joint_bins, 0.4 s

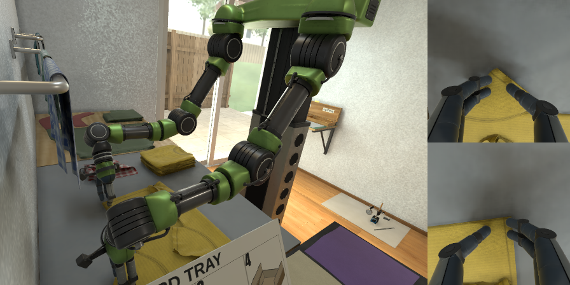R joints -2 25 68 40 -95 89, 612 -128 854, 0 0 -100, 10 -99 0, 26, tips 0 -22 145, 12 20 146, -12 21 146. L joints 5 31 58 40 -89 90, 656 204 853, 0 0 -100, 10 -99 0, 24, tips 0 21 145, 12 -20 146, -12 -20 147. Torso joints 678. Base. Camera 752 614 1382, -59 -73 -36, -80 59 12

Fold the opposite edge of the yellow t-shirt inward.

128 129 120 128 133 124 52 128 128 128 128 128 128 128 128 128 128 130 119 128 133 124 49 128 128 128 128 128 128 128 128 128 128 128 128 128
